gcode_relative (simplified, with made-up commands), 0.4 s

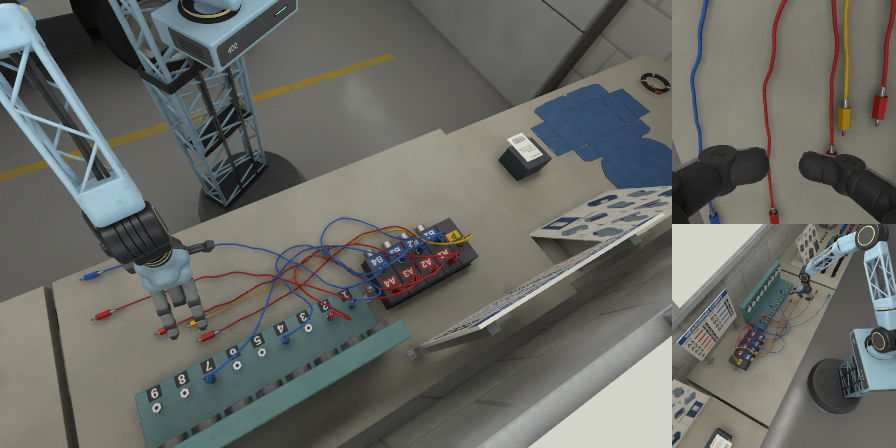R 398 -572 129, -9 -4 -99, 79 -61 -5, 22, tips 0 -23 158, 30 125 157, 0 22 160, -30 125 157. Base. Camera 796 -588 907, -19 40 -89, 84 54 6

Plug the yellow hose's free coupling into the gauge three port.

G91 G1 X-13.7 Y9.7 Z-20.8 A9.0 B5.0 C6.4 S22.4
